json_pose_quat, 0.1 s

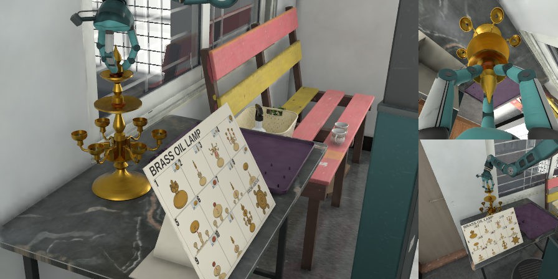R 553 271 348, 1 -1 -100, 44 -90 2, 24, tips 0 -20 152, 17 10 152, -18 10 152. Base. Camera -354 1245 718, 49 -77 -40, -84 -55 3
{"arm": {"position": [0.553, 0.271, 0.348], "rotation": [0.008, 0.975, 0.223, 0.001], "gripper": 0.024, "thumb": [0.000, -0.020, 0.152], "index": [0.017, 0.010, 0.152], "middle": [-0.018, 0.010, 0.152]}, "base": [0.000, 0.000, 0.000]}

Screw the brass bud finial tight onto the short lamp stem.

{"arm": {"position": [0.553, 0.271, 0.349], "rotation": [0.008, 0.999, -0.032, 0.004], "gripper": 0.009, "thumb": [0.000, -0.010, 0.147], "index": [0.004, 0.002, 0.146], "middle": [-0.006, 0.003, 0.146]}, "base": [0.000, 0.000, -0.001]}
